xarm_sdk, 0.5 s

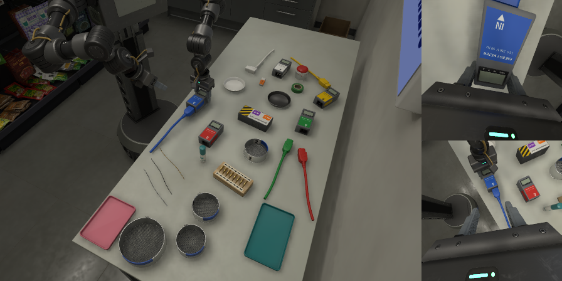R 573 -215 255, 2 62 -79, 100 1 4, 58. L 563 23 36, 1 1 -100, -98 -19 -1, 60. Base. Camera 1329 -644 944, -46 43 -78, 69 73 0
right.set_servo_cartesian([572.6, -215.2, 255.0, 177.2, -38.0, 92.4])
right.set_gripper_position(448)
left.set_servo_cartesian([563.4, 23.2, 36.3, -179.6, 0.5, -79.1])
left.set_gripper_position(461)
base.move(0.0, 0.0, 0.0)

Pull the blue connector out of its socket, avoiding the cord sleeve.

right.set_servo_cartesian([586.0, -133.9, 227.5, 179.3, -36.3, 99.7])
left.set_servo_cartesian([558.5, 24.4, 143.4, -179.7, 0.0, -79.1])
left.set_gripper_position(385)
base.move(0.1, 0.0, 0.0)
